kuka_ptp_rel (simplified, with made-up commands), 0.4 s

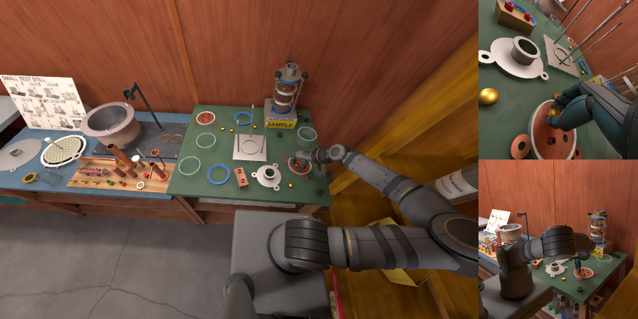R joints -83 -64 -103 124 -45 35 -46, 404 -80 32, 0 0 -100, 67 74 0, 15, tips 13 24 105, 17 50 105, 3 53 105. Torso joints 509. Base. Camera 9 162 667, 54 3 -84, 6 -100 0

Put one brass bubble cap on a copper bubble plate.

PTP_REL {A1 -0.35, A2 -0.26, A3 -0.93, A4 0.02, A5 -0.45, A6 -0.65, A7 -0.16}
GRIP(0.0)
